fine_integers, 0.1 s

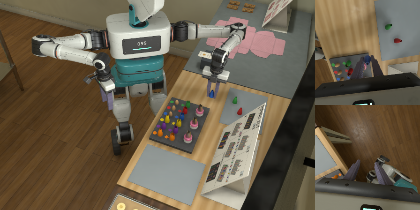R 381 -220 176, 0 0 -100, -94 -34 0, 57. L 373 338 120, 0 1 -100, 58 81 1, 26. Base. Camera 1446 -227 1223, -68 17 -71, 22 98 2
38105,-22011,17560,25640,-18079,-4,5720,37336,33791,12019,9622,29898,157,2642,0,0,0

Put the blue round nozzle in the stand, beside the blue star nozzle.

38122,-22050,17555,25643,-18080,-6,5720,37681,28404,12019,9623,29865,34,0,-19,0,-1
